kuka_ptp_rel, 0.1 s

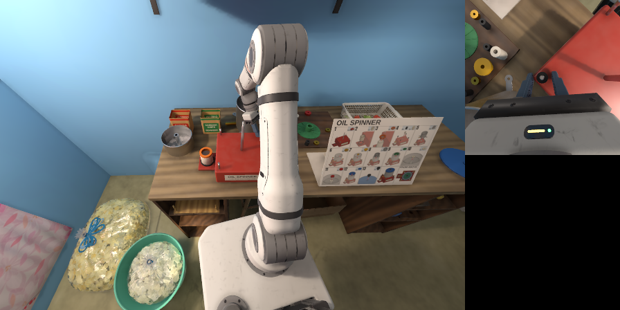R joints 8 34 100 -21 69 -33, 518 -135 117, -39 -28 -88, -59 80 1, 38. Torso joints 505. Base. Camera -4 132 689, 59 -15 -80, -24 -97 0

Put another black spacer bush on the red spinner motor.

PTP_REL {A1 -0.01, A2 -1.03, A3 -0.18, A4 0.16, A5 1.10, A6 -0.43}
